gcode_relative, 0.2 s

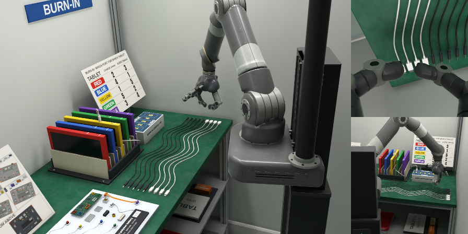R 306 -548 129, 7 -11 -99, 85 -52 12, 13, tips 0 -20 158, 30 125 157, 0 17 160, -30 125 157. Base. Camera 108 1139 854, 19 -89 -41, -98 -18 -6

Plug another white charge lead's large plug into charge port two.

G91 G1 X-29.1 Y-35.4 Z-27.5 A-1.9 B1.8 C7.9 S13.4
